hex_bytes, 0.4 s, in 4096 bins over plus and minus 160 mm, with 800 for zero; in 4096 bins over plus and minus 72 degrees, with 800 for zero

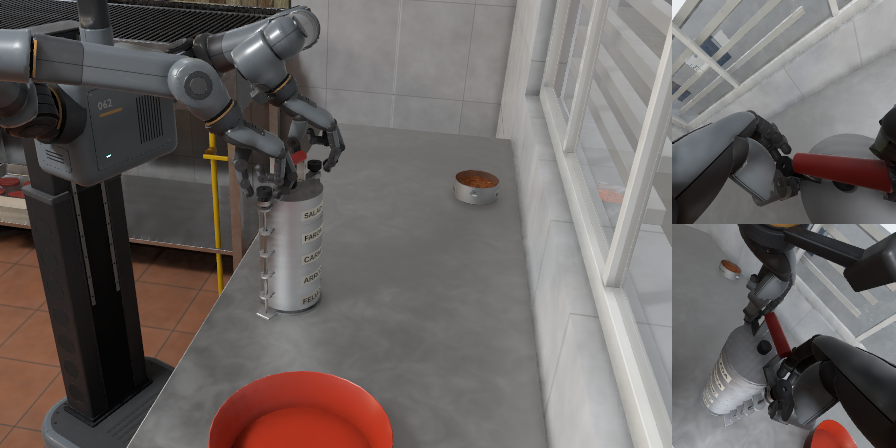R -110 495 1040, 0 100 0, 99 0 17, 32, tips 16 23 124, 26 71 125, 6 71 124, -13 40 66. L -24 495 1160, 0 100 0, -100 0 -9, 32, tips 17 -23 123, 26 -71 124, 6 -71 124, -13 -40 66. Base. Camera 764, 2 47 88, 100 -3 0

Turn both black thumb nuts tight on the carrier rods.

800800800800800800B3680E8298008017E58008007EE8028008008008038037FD800800800B3F8017DB80080281B800800812801800800800800800800
